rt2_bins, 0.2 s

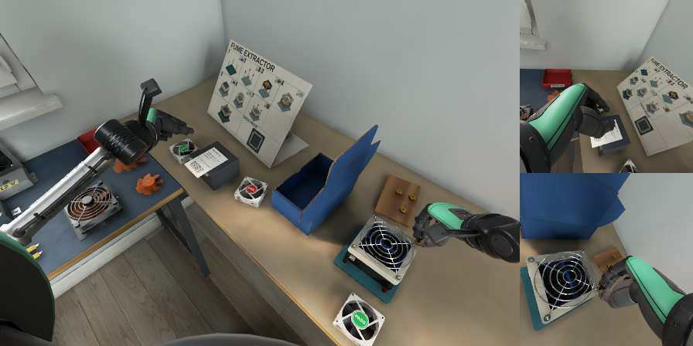R 428 -262 130, -1 -2 -100, 98 18 -1, 4, tips 15 37 124, 24 56 125, 7 57 126, -10 40 66, -22 39 59. L 523 333 247, 65 -41 -64, -54 -84 0, 8, tips 15 -31 124, 15 -63 125, 7 -44 74, -10 -40 66, -21 -39 60. Base. Head 15 48. Camera 81 20 650, 64 17 -75, 26 -97 0

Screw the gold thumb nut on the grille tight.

0 128 127 128 129 129 215 242 128 128 128 128 128 128 128 128 128 128 128 128 128 128 128 128 128 128 128 128 128 234 128 128 128 128 128 128 128 128 128 128 128 128 128 128 128 128 128 128 128 128
